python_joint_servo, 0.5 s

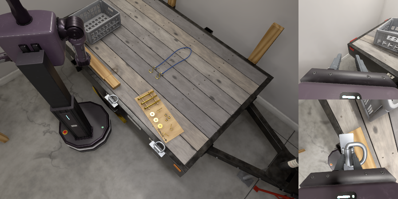R joints 1 -5 -10 97 -43 -96 40, 437 -83 944, 6 2 -100, 22 -98 -1, 24. L joints -19 54 -34 113 31 -21 29, 481 273 1004, 91 -3 -41, -12 -97 -21, 44. Torso joints 918. Base. Camera -886 -466 2246, 47 -11 -88, -16 -99 4
right.servo_j([0.014, -0.083, -0.173, 1.686, -0.745, -1.668, 0.695])
right.gripper.move(0.024)
left.servo_j([-0.333, 0.941, -0.589, 1.968, 0.546, -0.371, 0.498])
left.gripper.move(0.044)
torso.move(0.918)
base.move(0.000, 0.000, 0.000)

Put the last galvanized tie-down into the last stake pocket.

right.servo_j([0.016, -0.082, -0.303, 1.610, -0.828, -1.670, 0.586])
right.gripper.move(0.000)
left.servo_j([-0.332, 0.939, -0.590, 1.967, 0.546, -0.371, 0.496])
